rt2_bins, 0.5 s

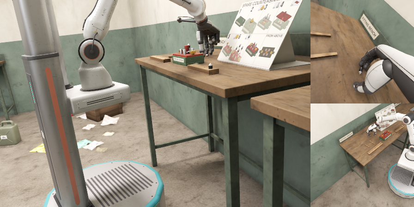R 714 -88 884, 3 2 -100, 91 40 4, 64, tips 22 21 177, 34 106 178, 9 106 178, -14 57 94, -31 55 85. Base. Camera -375 -1227 1058, 50 82 -28, 83 -55 -11

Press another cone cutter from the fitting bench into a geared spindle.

0 128 128 193 127 135 128 145 128 131 128 128 128 128 128 128 128 128 128 128 128 128 128 128 128 128
